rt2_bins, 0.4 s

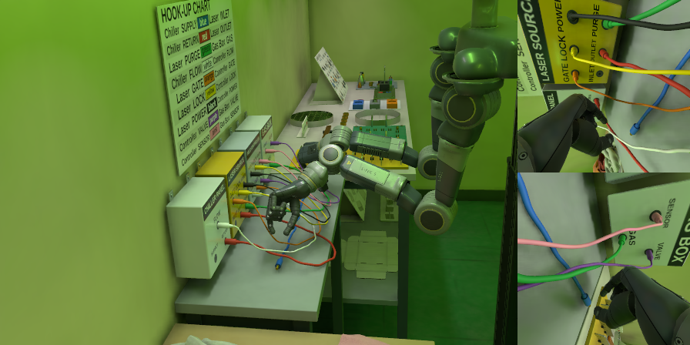R 536 -385 47, 4 -71 -71, 100 -1 6, 10, tips 15 29 124, 15 65 126, 7 44 74, -10 40 66, -22 39 59. L 540 218 91, 7 71 -71, -100 4 -6, 11, tips 15 -29 124, 15 -65 125, 7 -44 74, -10 -40 66, -22 -39 59. Base. Camera 266 1499 730, 23 -91 -34, -97 -21 -8

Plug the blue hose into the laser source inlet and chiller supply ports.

0 128 128 114 128 128 128 228 128 128 128 128 128 128 128 128 128 128 128 128 128 128 128 128 126 88 128 128 128 227 128 128 128 128 128 128 128 128 128 128 128 128 128 128 128 128 128 128
